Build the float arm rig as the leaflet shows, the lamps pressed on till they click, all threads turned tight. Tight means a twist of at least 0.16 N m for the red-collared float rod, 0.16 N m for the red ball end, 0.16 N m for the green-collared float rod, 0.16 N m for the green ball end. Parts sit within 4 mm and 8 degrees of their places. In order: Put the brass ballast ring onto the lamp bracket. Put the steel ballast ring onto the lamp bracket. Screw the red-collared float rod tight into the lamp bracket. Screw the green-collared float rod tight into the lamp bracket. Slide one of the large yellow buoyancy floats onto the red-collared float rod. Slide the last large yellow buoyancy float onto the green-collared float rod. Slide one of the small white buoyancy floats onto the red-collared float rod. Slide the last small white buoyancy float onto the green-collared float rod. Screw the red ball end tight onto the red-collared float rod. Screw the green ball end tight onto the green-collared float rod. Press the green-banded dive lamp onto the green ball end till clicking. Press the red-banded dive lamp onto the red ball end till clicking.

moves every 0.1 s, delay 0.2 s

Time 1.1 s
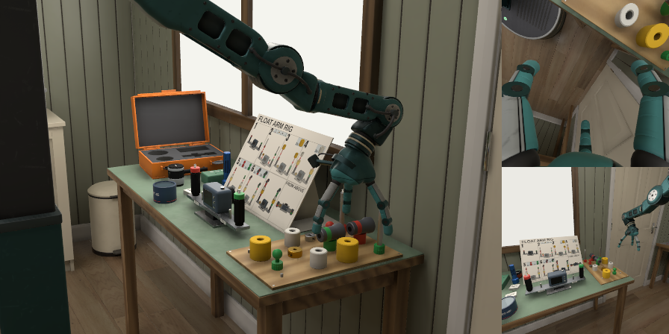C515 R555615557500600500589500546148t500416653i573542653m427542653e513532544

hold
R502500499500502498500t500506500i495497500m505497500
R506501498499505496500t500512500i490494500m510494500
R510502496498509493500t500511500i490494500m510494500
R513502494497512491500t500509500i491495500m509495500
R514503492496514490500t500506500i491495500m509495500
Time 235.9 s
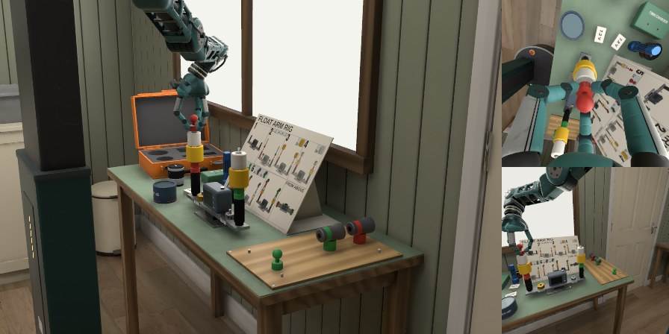C515 R457595715500600500596500527021t500480650i516509650m484509651e458526656

R500500500500549500500m523487485
R500499499500550500500t500518491i477487485m524486484
R500499499500550500500t500520489i474485482m528484481
R499500500500549500500t500523487i471483478m530482477
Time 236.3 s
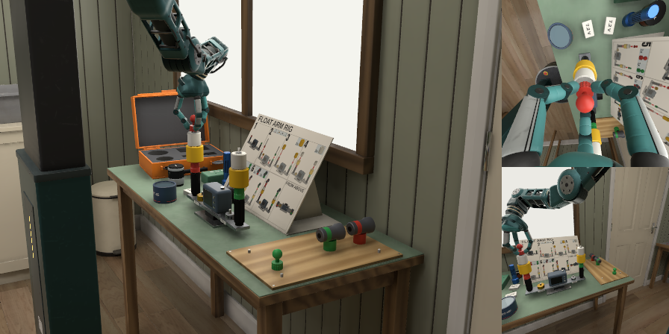C515 R457595714500600499594499467022t500480650i516509650m484509651e456540644

R499499500500549500500t500524485i469482476m532481475
R500499500500547500500t500524486
R500499500501537500500
R500499500501523500500
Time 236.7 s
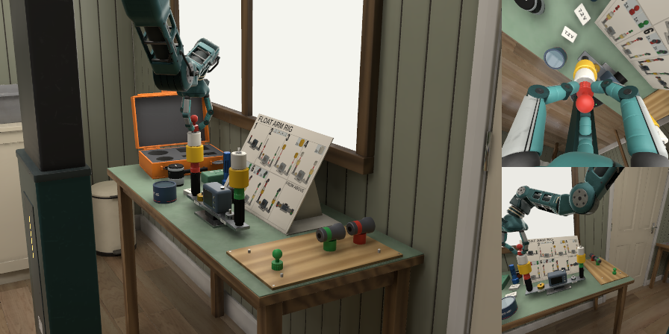C515 R457596714500600499549499413021t500481650i516509650m484509651e451548635

R500499500500511500500t500521488i472484479m529483478
Rt500516492i478487486m523486485
Rm522487485
hold
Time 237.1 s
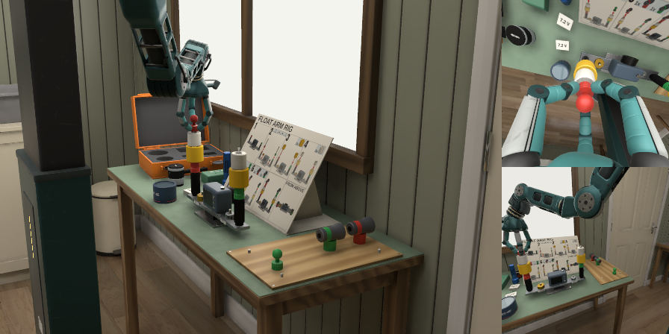C515 R457596714500600500521500402021t500481650i516509650m484509651e449549634

R500499500500502500500t500516492
R500499500500511500500
R500499500500518500500t500512494i483490490m517490490
R500499500500513500500t500504498i494497497m506496497
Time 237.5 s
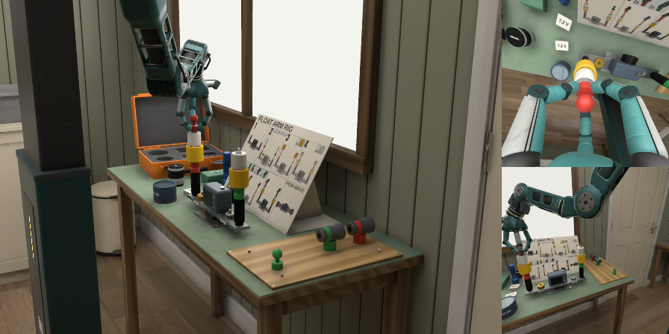C515 R457596714500600499515499401022t500480650i516509650m484509651e448549633

R500499500500503500500t500499500i501500500m499500500
R500499500500494500500t500499500
R500500500500486500500t500499500i501500500m499500500
R500500499500469500500
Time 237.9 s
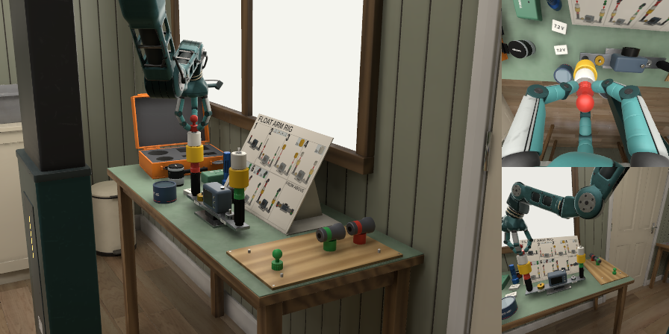C515 R457595715500600500507500400026t500478651i518510651m482510651e448549633

R501500499500453500500
R500500500500445500500
R500501500500444500500
R501500501500444500500
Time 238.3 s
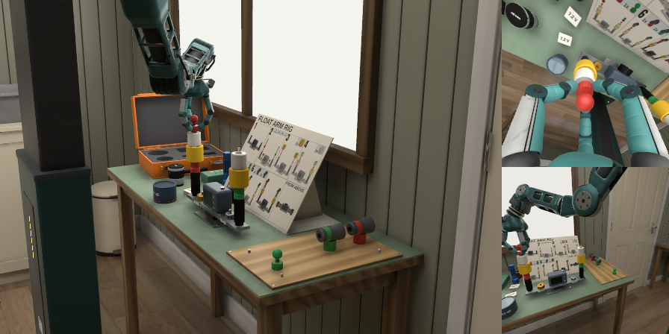C515 R457595714501600499562499422027t500478651i519511651m482510651e452546637

R500500501500444500500
R500499501500444501500
R500499500500447501500t500496501i500500501m498501501
R500499500500460500500t500507498i489494495m511494495
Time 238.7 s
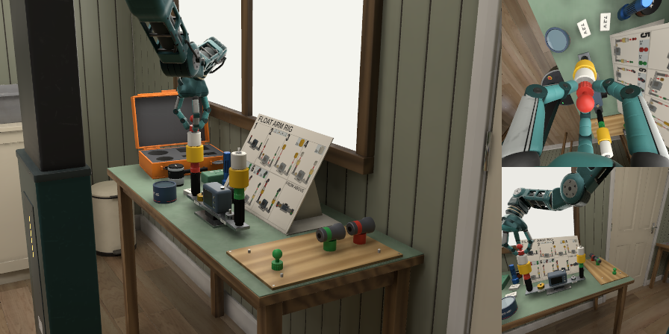C515 R457596714501600500598499482027t500478651i519511651m482511651e456538646

R499500500500477500500t500518492i476486485m525486485
R499500499499495500500t500527485i467481474m533481474
R499499499500511500500t500519490i474485482m526485482
R500500500500529500500t500515493i478487486m522487486
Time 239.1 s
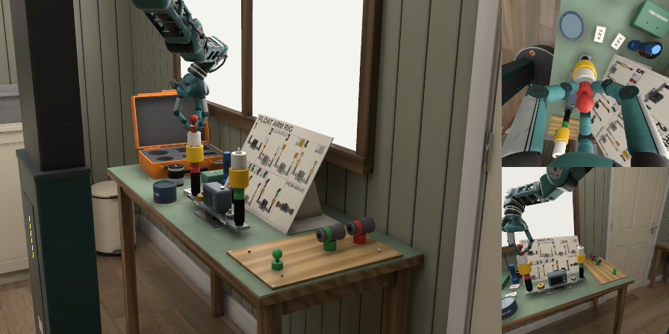C515 R457595715501600500596500529021t500480650i516509650m484509650e458523657

R500500500500543500500t500518491i475486483m525486483
R500499499500549500500t500521489i472484480m528484480
R499500500501550500500t500524486i469482476m531482476
R499500500501550500500
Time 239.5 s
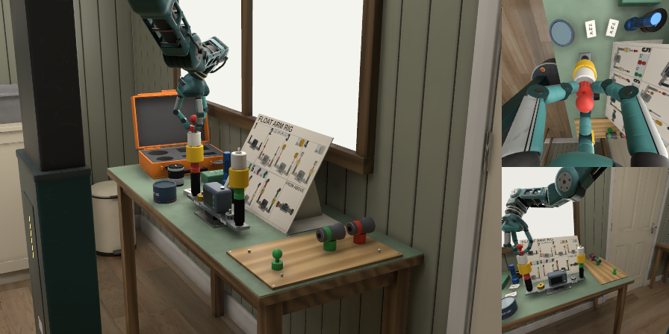C515 R458595714501600499597499476021t500479651i516509650m485509650e457536647

R500500500500550500500
R500501500500551500500
R500501501500548500500
R501501502500537500500m529484478
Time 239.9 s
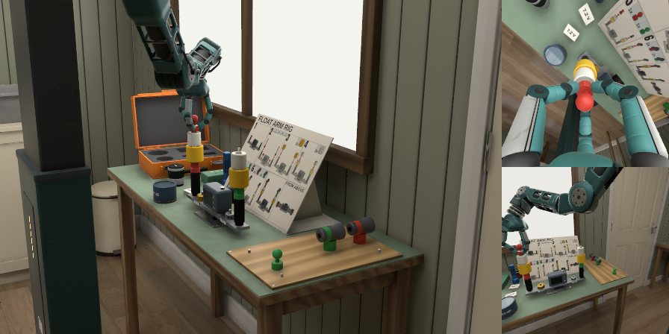C515 R457595714500600499558499418021t500480650i517510650m486508650e452546637

R500501502500524500500
R500501502500513499500
hold
Rt500525486m527485479
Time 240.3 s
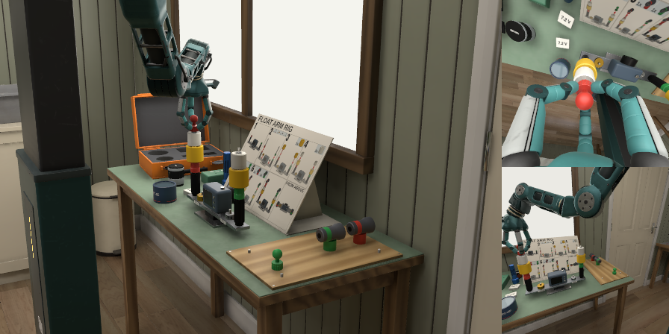C515 R457595714499600500523500403020t500479650i516509650m487508649e449549633

hold
R502501503500503500500
R502501502500512500500
R502501503500519500500
R502501503499516500500
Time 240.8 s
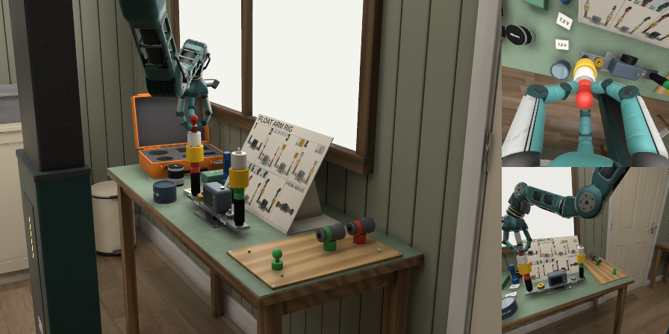C515 R457595714500600500520500402020t500479650i516509650m487508649e448550633

hold
hold
Ri469481476m529484478
Rt500518491i476485484m523487485
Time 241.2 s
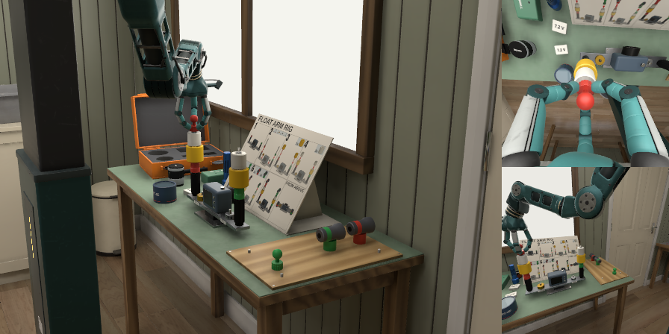C515 R457595714499600500503500400021t500480650i516510650m485508650e447550633

Rt500506497i491494496m509495496
Rt500499500i501500500m500500501
Rt500499500m499500500
R501502500t500498500i501501500
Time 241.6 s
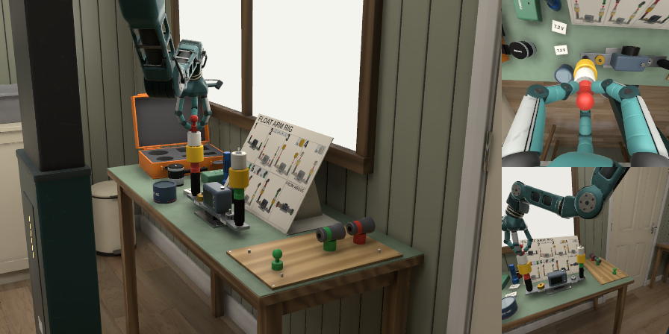C515 R457595714499600500502500400023t500479650i517510651m484509651e447550633

Rt500498500i502501500m499500499
Rt500494500i506503500m494503499
Rt500492501i508505501m490506501
Rt500493502m490506502
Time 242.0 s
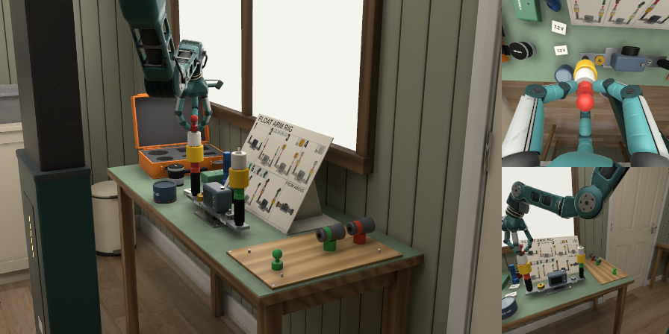C515 R457595715499600499502500400029t500476650i520512651m481511650e447550633

Rm494503502
R500500500500499500500t500498501i502501501
R500500500500493500500
R500498500500488500500i501501501
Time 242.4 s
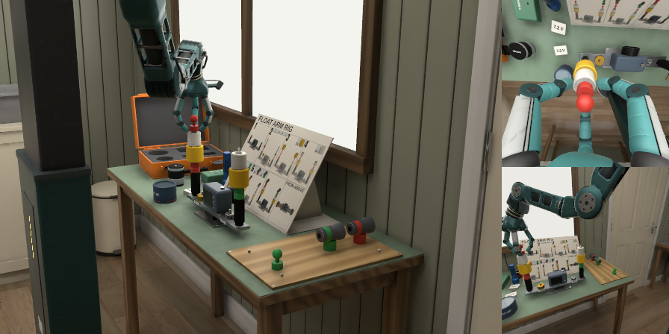C515 R457595714499600499503499400046t500469652i526515652m472516652e448550633

R500488500500490500500t500499500
R501477499t500502500i498499500m502499500
R503467498t500503499i495497498m505497498
R507464494500501499500t500513496i483490493m517490493
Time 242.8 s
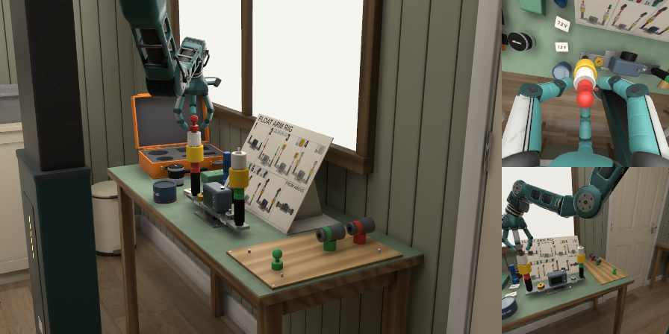C515 R457591714500600500515500401047t500469652i527516653m473516652e449549634

R517469487499501498500t500500501i499499500m501500500
R527478479498501498500t500509497i488493496m511493496
R535489471498501498500t500495502i507504503m493504503
R539498465498500497500
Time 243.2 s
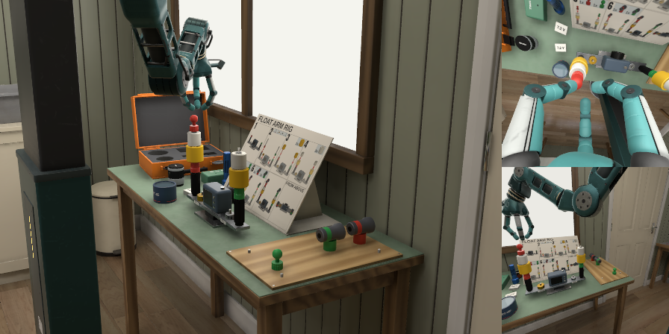C515 R464578709502600499514499401029t500475651i518511650m481511650e451548634

R540504462497500496500m492504503
R539507462497501496500t500498501
R537510461497501497500i502501501
R535511460497500497500
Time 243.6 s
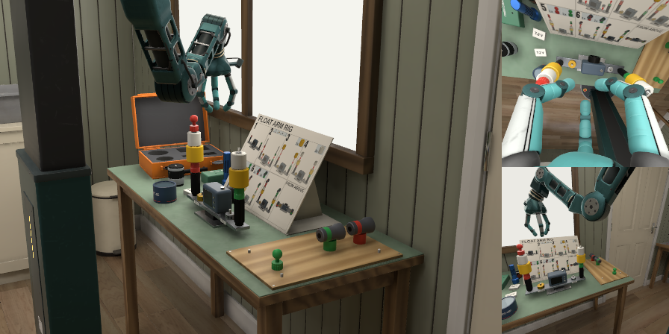C515 R481578694507600496513495401039t500472652i523514652m476514652e456552626

R533513459497500497500
R532514458497500497500
R530516457497500497500
R529516456497500498500
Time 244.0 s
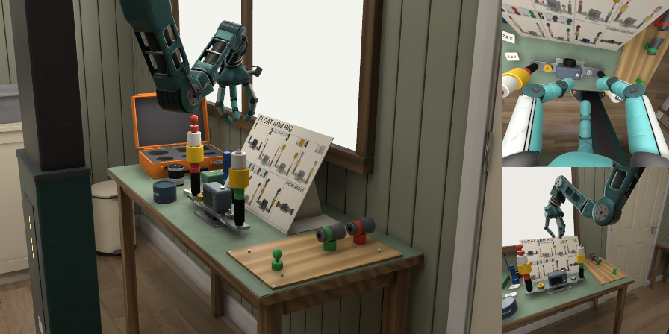C515 R495584676511599492513491401040t500472652i525514653m476514652e459557615

R527518455497500498500
R525519455497500499500
R522520455497500499500
R521520454497500500500
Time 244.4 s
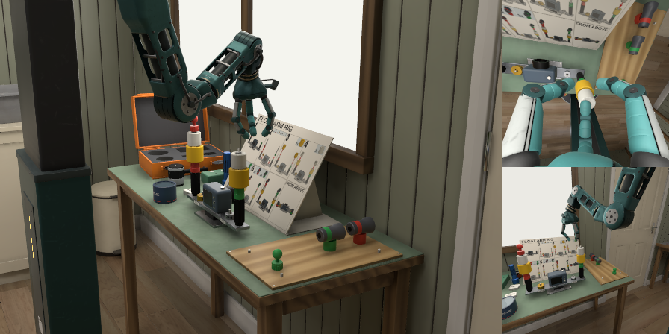C515 R505590659513599489513487402040t500472652i525514653m476514652e458559607

R519522454
R518524454498501501500
R516526455499501502500
R514528455499501502500
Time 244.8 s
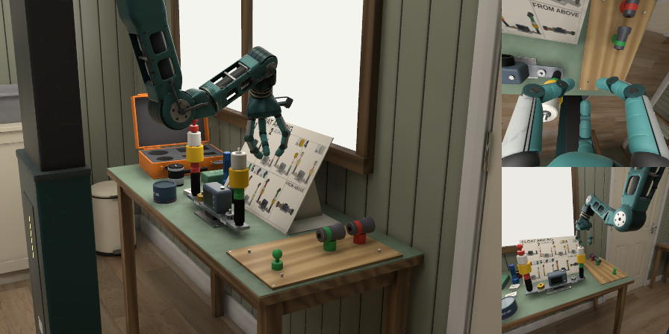C515 R515601637512598486512484402040t500472652i525514653m476514652e456561596

R511529455500501502500
R509530455501501503500
R507532456502502503500
R504534457503503503500
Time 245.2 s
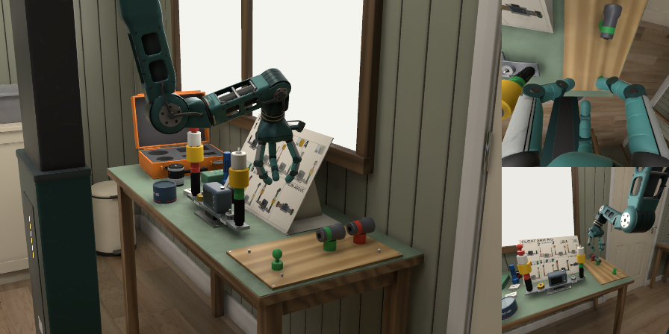C515 R519613617508599487512486402040t500472652i525514653m476514652e454562591

R501535458504503503500
R499535460505504503500
R497532466506504503500
R496527473505504502500
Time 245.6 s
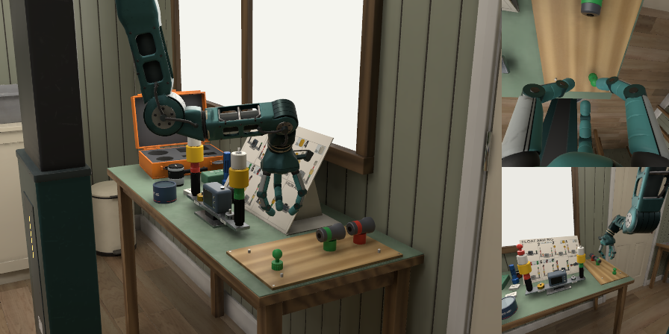C515 R520626602503600492508492401040t500472652i525514653m476514652e454562588

R496520481503503501500
R497513488502502500500
R498508494
R499505497
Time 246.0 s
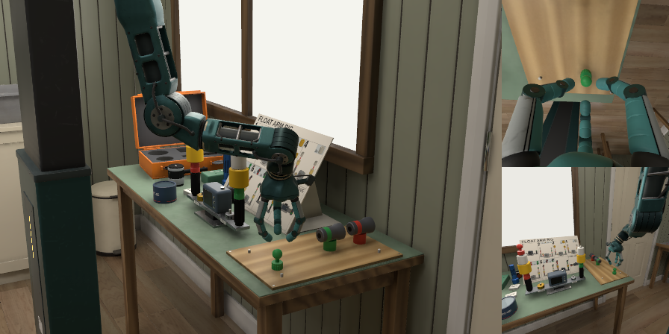C515 R518637591500600499503499400040t500472652i525514653m476514652e456562584

hold
hold
hold
R499511500501501501500
R498522501
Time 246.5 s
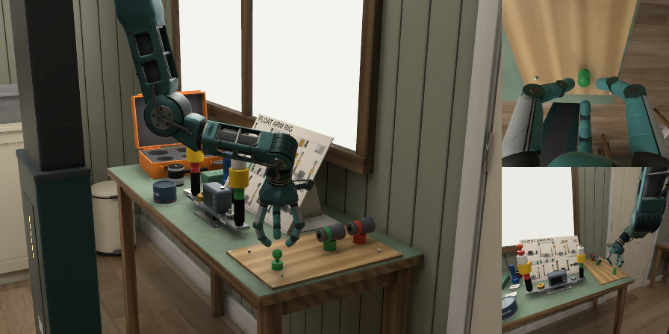C515 R518638590500600499503499400040t500472652i525514653m476514652e456562584

R499528501
R501527500
R500522500
R500515500
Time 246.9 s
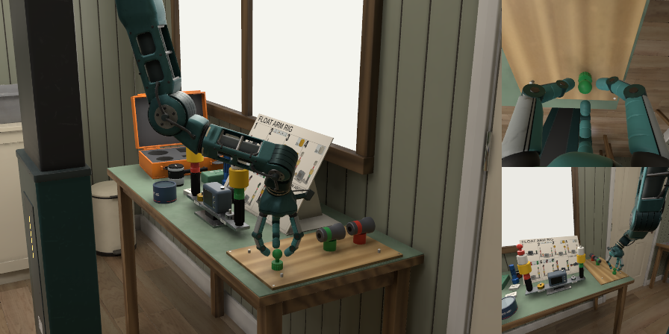C515 R518648591499600500502500400040t500472652i525514653m476514652e461561583

R499509500
R500505500
hold
hold
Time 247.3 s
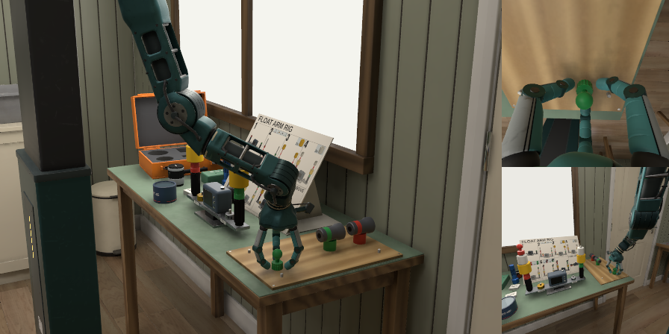C515 R517654590499600500502500400040t500472652i525514653m476514652e464560583

hold
Rt500506500i495497500m504498501
Rt500511500i490494500m509495501
Rt500511500i490494500m510494500
Rt500504499i495497498m505497498
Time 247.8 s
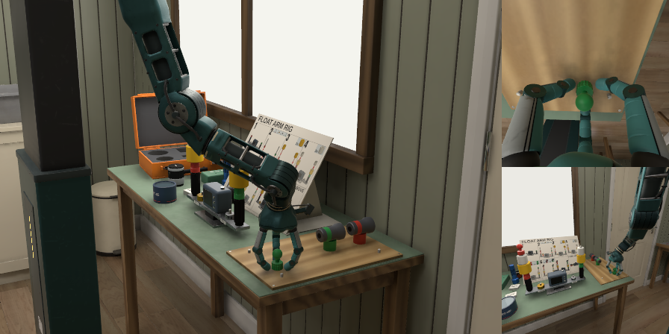C515 R518654591499600500502500400031t500477653i521512653m479512653e464560583

Rt500506496i491495494m509495494
R500501500t500511494i485491491m514492491
Rt500512494i485491492m514492492
hold
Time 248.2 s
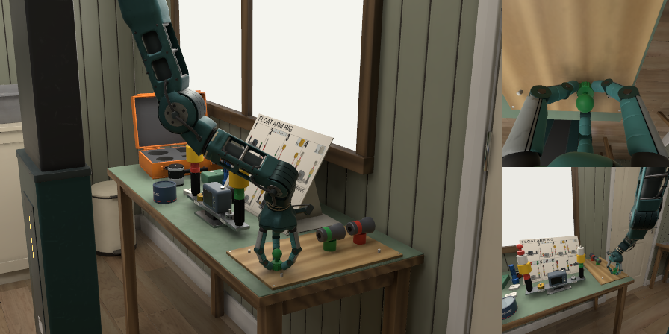C515 R517654591499600500502500400023t500481652i517510652m483510651e464560583

Rt500507497i490494495m508495496
hold
hold
R500488501
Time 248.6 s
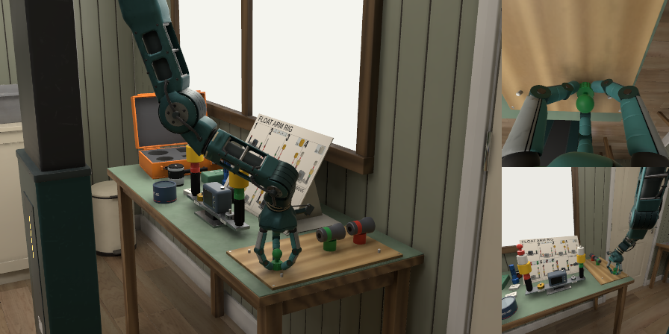C515 R518654591499600500502500400023t500481652i517510652m483510651e464560583

R500475502
R496463508500498499500
R491456516500497498500t500509496i489493494m510494495
R486453522499496498500t500510495i487492493m512493494
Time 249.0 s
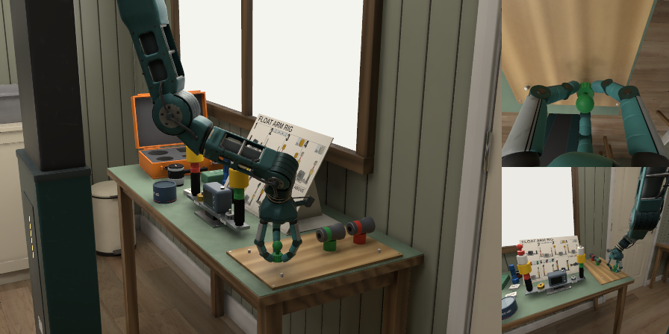C515 R517645592500600500503500400023t500481652i517510652m483510651e458562584

R484454525499495498500t500512494i486491492m514492493
R482456527500494498500t500511495
R480458528500493498500i486491492
R479459529500493498500
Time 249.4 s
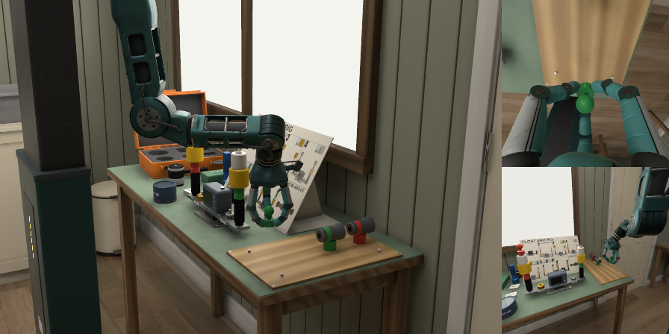C515 R511625602504600499510499401022t500481651i517510651m483510651e445563587

R478460530501492499500
R478461532501491500500
R479462534501490500500
R482464537501490501500
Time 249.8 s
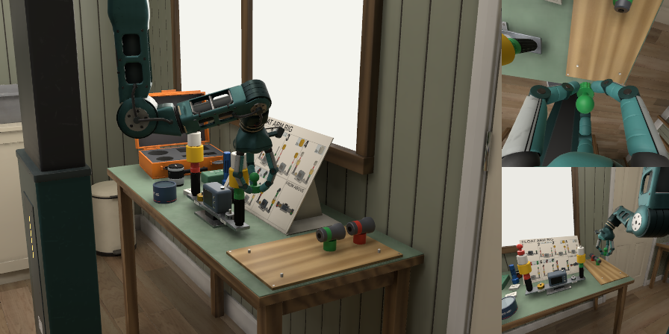C515 R502608615506600500522498402022t500481651i517510651m483510651e438563587

R485467540501489502500
R490470544501488502500
R493474545500488503500
R496480541500490504500
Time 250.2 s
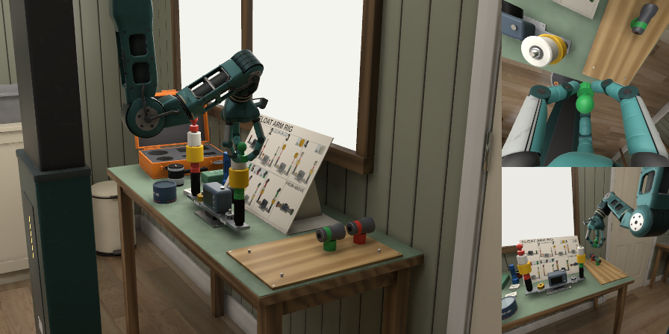C515 R495594631505600501537499407022t500481651i517510651m483510651e444563589

R497485535500492504500
R497490525500495503500
R498494516500496501500
R499498508500497501500
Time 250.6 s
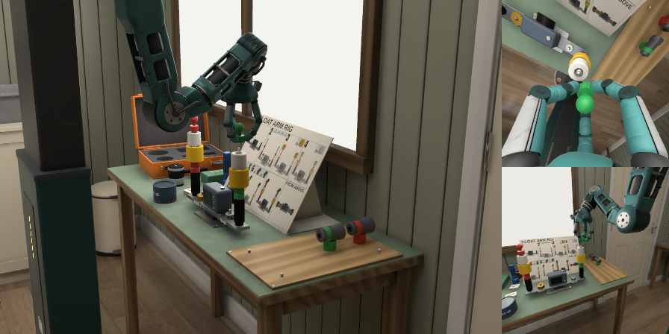C515 R494587646500600500548500412022t500481651i517510651m483510651e455561597

R499500504t500511495i486491493m513492494
R500501502i486491493m513492494
Ri486491493m513492494
Ri486490492m513491493
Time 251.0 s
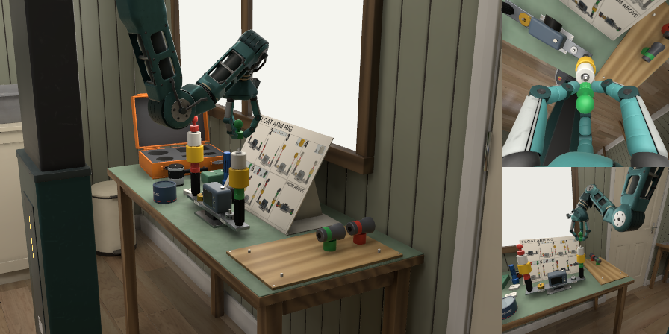C515 R493587649499600500550501414022t500481651i517510651m483510652e456561599

Rt500507497i491493495m508494496
R500501500i491493495m508494496
R500507500i491493495m508494496
R500513501500500501500i491493495m508494496
R500516501i491493495m508494496
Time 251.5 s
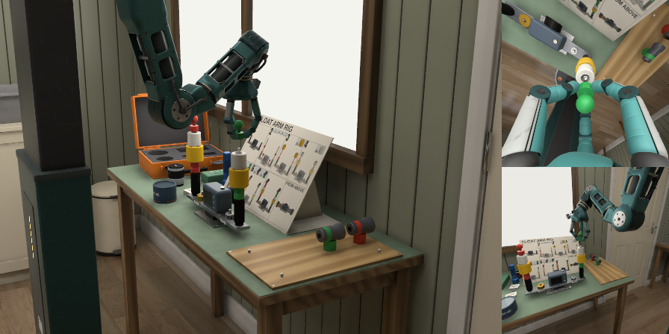C515 R493588649499600501550501413023t500481651i517510652m483510652e456561599

R500515500i491493495m508494496
R500511500i491493495m508494496
R500508500500500500500i491493495m508494496
R499505500i491493495m508494496
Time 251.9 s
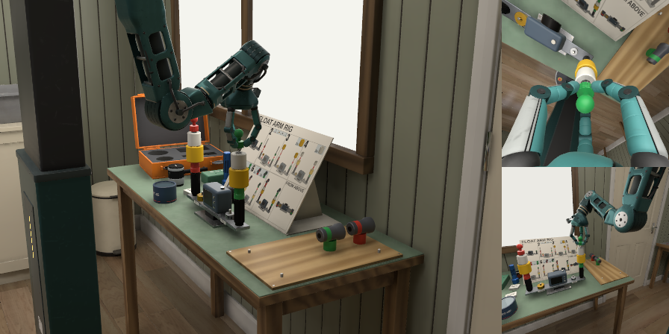C515 R493594649498600500550501413023t500481651i517510652m483510652e454562597

R500503500i491493495m508494496
Rt500508497i490492495m509494496
R499502500t500510496i489491494m511493495
Rt500511495i487490493m512492494
Ri486490493m513491493
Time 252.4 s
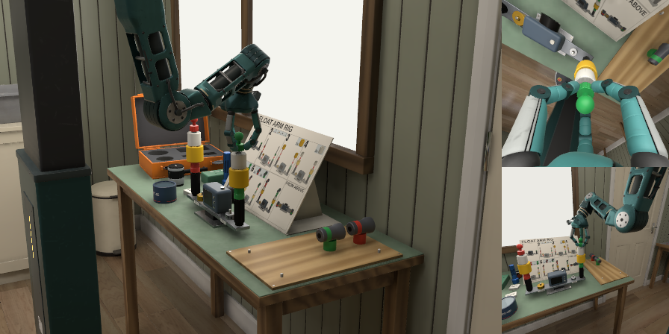C515 R493595649499600500550501414022t500481651i517510651m483510652e454562597

R500502500499501500500t500511495i486490493m513491493
R500502500499506499500i486490492m513491493
R499502500500511499500i487490492m513491493
R499502500500515499500i487490492m513491493
R500503500500519500500i487490493m513491494
